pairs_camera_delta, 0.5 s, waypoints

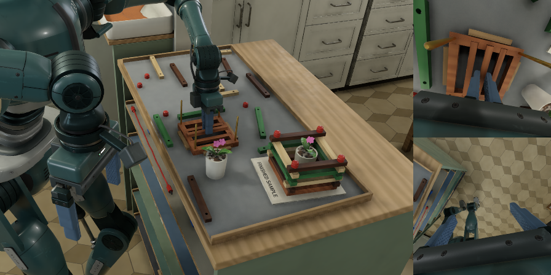R -168 97 665, -5 79 61, -32 57 -76, 110. L 3 -26 1248, 1 86 51, 37 47 -80, 11. Base. Camera 781, 5 -79 -61

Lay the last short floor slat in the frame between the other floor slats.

R: position x=+0 y=+0 z=+0 | L: position x=+2 y=+8 z=+3 rotation rx=+7.5 ry=-1.6 rz=+2.6 grip=-11 | base forward=+0 left=+0 turn_left=+0.0
